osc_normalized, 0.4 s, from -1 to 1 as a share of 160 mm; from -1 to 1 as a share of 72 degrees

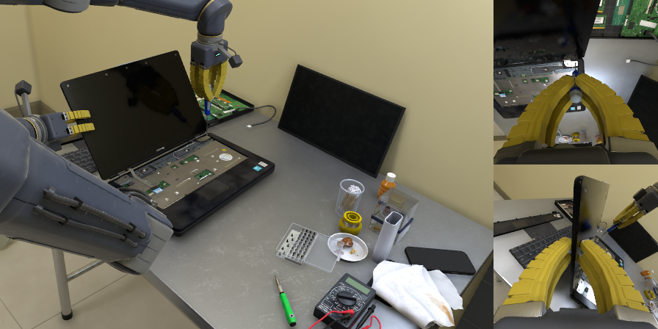R 487 269 899, 89 35 -28, 45 -76 47, 10. L 821 207 904, 5 0 -100, 99 13 5, 0. Camera 19 -612 1428, 65 53 -54, 68 -72 11

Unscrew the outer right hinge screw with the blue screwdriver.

[0.000, 0.000, 0.000, 0.000, 0.000, 0.000, 0.87, 0.004, -0.001, -0.001, -0.036, 0.003, 0.694, 0.99]
